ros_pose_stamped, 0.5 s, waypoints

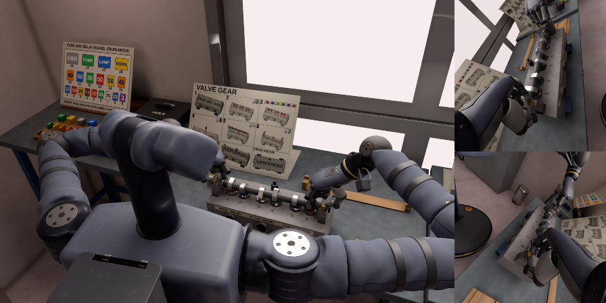R 405 -278 148, 0 0 -100, 9 100 0, 1, tips 18 35 106, 18 58 108, 7 44 66, -10 40 59, -21 40 54. L 464 44 148, 0 0 -100, -45 89 0, 1, tips 18 -35 106, 18 -58 108, 7 -44 67, -10 -40 59, -21 -39 54. Base. Camera -350 -263 874, 78 25 -58, 25 -97 -8
right_pose: {position: {x: 0.4055, y: -0.2778, z: 0.1480}, orientation: {x: 0.045, y: 0.999, z: 0.001, w: 0.001}}
right_gripper: {position: 0.0009}
right_thumb: {thumb_x: 0.0175, thumb_y: 0.0352, thumb_z: 0.1059}
right_index: {index_x: 0.0182, index_y: 0.0583, index_z: 0.1084}
right_middle: {middle_x: 0.0066, middle_y: 0.0438, middle_z: 0.0664}
right_ring: {ring_x: -0.0095, ring_y: 0.0402, ring_z: 0.0591}
right_little: {little_x: -0.0210, little_y: 0.0396, little_z: 0.0540}
left_pose: {position: {x: 0.4637, y: 0.0440, z: 0.1484}, orientation: {x: -0.230, y: 0.973, z: -0.002, w: 0.001}}
left_gripper: {position: 0.0009}
left_thumb: {thumb_x: 0.0178, thumb_y: -0.0348, thumb_z: 0.1062}
left_index: {index_x: 0.0183, index_y: -0.0579, index_z: 0.1085}
left_middle: {middle_x: 0.0065, middle_y: -0.0435, middle_z: 0.0672}
left_ring: {ring_x: -0.0096, ring_y: -0.0402, ring_z: 0.0594}
left_little: {little_x: -0.0211, little_y: -0.0394, little_z: 0.0540}
base: {forward: 0.0000, left: 0.0000, turn_left: 0.000}

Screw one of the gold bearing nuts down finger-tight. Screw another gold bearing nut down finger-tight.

right_pose: {position: {x: 0.4056, y: -0.2798, z: 0.1479}, orientation: {x: 0.308, y: 0.951, z: -0.001, w: 0.003}}
right_gripper: {position: 0.0004}
right_thumb: {thumb_x: 0.0209, thumb_y: 0.0594, thumb_z: 0.0885}
right_index: {index_x: 0.0247, index_y: 0.0329, index_z: 0.0879}
right_middle: {middle_x: 0.0066, middle_y: 0.0449, middle_z: 0.0627}
right_ring: {ring_x: -0.0105, ring_y: 0.0420, ring_z: 0.0565}
right_little: {little_x: -0.0213, little_y: 0.0414, little_z: 0.0507}
left_pose: {position: {x: 0.4645, y: 0.0420, z: 0.1473}, orientation: {x: 0.033, y: 0.999, z: -0.002, w: 0.001}}
left_gripper: {position: 0.0000}
left_thumb: {thumb_x: 0.0209, thumb_y: -0.0595, thumb_z: 0.0882}
left_index: {index_x: 0.0248, index_y: -0.0324, index_z: 0.0879}
left_middle: {middle_x: 0.0066, middle_y: -0.0446, middle_z: 0.0634}
left_ring: {ring_x: -0.0105, ring_y: -0.0420, ring_z: 0.0558}
left_little: {little_x: -0.0212, little_y: -0.0407, little_z: 0.0515}
base: {forward: 0.0001, left: 0.0000, turn_left: 0.000}
